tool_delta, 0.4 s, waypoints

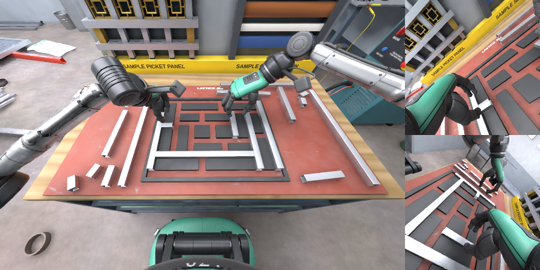R 118 340 322, 0 100 0, -100 0 0, 32, tips 14 23 124, 24 70 126, 6 70 125, -10 41 62, -22 40 57. L -132 340 312, 0 100 0, -2 0 -100, 32, tips 15 -23 124, 24 -70 125, 7 -71 125, -10 -40 62, -22 -39 56. Base. Head 0 41. Camera 426, 0 83 56, 100 0 0

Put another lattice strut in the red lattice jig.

R500500498500499500501t500500500i500500500m500500500r500499503l500500502 L500500499500500500501t500500500i500500500m500500500r500499503l500500503 B500499500
